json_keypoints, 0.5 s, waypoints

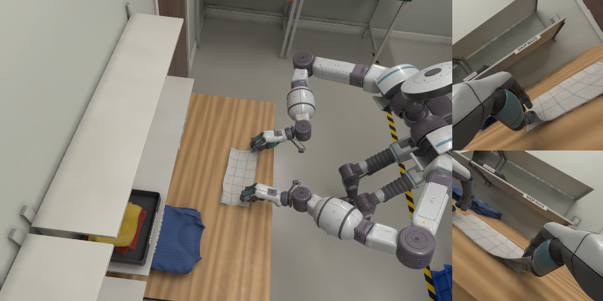R 786 -155 820, 59 -8 -80, 80 -12 60, 0, tips 20 49 153, 30 67 155, 6 66 154. L 903 103 821, 54 -24 -81, -74 31 -59, 11, tips 21 -42 153, 30 -74 154, 6 -74 154. Base. Camera 1257 766 2194, -19 -55 -81, -97 23 7
{"right": {"points": [715.3, -144.9, 916.5, 778.0, -153.9, 814.1, 793.9, -156.2, 826.0], "thumb": [19.8, 49.3, 153.4], "index": [30.2, 66.8, 154.7], "middle": [5.9, 65.7, 154.2]}, "left": {"points": [837.3, 131.6, 917.7, 890.9, 108.3, 811.7, 914.2, 98.5, 830.3], "thumb": [21.3, -41.9, 153.4], "index": [30.0, -73.6, 154.2], "middle": [5.8, -73.9, 154.3]}, "base": [0.0, 0.0, 0.000]}

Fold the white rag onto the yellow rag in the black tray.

{"right": {"points": [715.2, -145.2, 919.5, 774.2, -153.6, 814.4, 797.4, -157.0, 831.8], "thumb": [21.5, 42.3, 153.0], "index": [30.2, 74.3, 154.2], "middle": [5.9, 73.6, 154.1]}, "left": {"points": [836.6, 131.5, 920.4, 887.2, 109.4, 812.1, 916.2, 97.2, 835.2], "thumb": [21.2, -37.2, 153.3], "index": [30.0, -78.2, 154.2], "middle": [5.8, -78.4, 154.3]}, "base": [0.1, 0.1, 0.000]}
